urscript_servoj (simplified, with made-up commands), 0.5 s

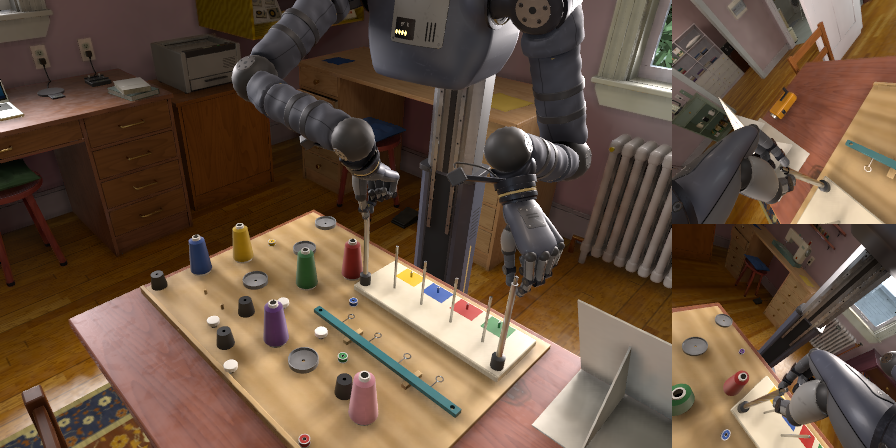R joints 60 5 -91 87 95 -97 -109, 313 33 221, 0 0 -100, -98 -21 0, 1, tips 15 36 124, 15 60 126, 6 43 74, -10 40 66, -21 39 60. L joints -18 13 7 132 -16 -94 55, 352 369 222, 1 0 -100, -52 -85 0, 4, tips 14 -33 124, 16 -61 125, 6 -43 74, -10 -41 66, -22 -39 60. Torso joints 873. Base. Camera 1048 582 746, -65 -56 -52, -65 76 -1
right: servoj([1.0525, 0.0874, -1.5853, 1.5105, 1.6657, -1.7010, -1.8943])
right: rq_move(252)
right: set_thumb([0.015, 0.036, 0.124])
right: set_index([0.015, 0.060, 0.126])
right: set_middle([0.006, 0.043, 0.074])
right: set_ring([-0.010, 0.040, 0.066])
right: set_little([-0.021, 0.039, 0.060])
left: servoj([-0.3063, 0.2289, 0.1227, 2.3002, -0.2838, -1.6399, 0.9531])
left: rq_move(244)
left: set_thumb([0.014, -0.033, 0.124])
left: set_index([0.016, -0.061, 0.125])
left: set_middle([0.006, -0.043, 0.074])
left: set_ring([-0.010, -0.041, 0.066])
left: set_little([-0.022, -0.039, 0.060])
set_torso([0.873])
set_base([0.000, 0.000, 0.0000])

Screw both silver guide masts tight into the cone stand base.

right: servoj([1.0007, 0.1935, -1.5182, 1.5864, 1.6562, -1.5490, -1.6293])
right: rq_move(255)
right: set_thumb([0.016, 0.042, 0.122])
right: set_index([0.016, 0.052, 0.123])
right: set_middle([0.006, 0.043, 0.072])
right: set_ring([-0.010, 0.041, 0.063])
right: set_little([-0.021, 0.039, 0.057])
left: servoj([-0.4220, 0.3893, 0.1709, 2.3191, -0.0023, -1.4300, 0.7630])
left: rq_move(245)
left: set_thumb([0.015, -0.030, 0.124])
left: set_index([0.016, -0.054, 0.125])
left: set_ring([-0.010, -0.041, 0.065])
left: set_little([-0.021, -0.039, 0.059])
set_torso([0.874])
set_base([0.000, 0.000, -0.0003])
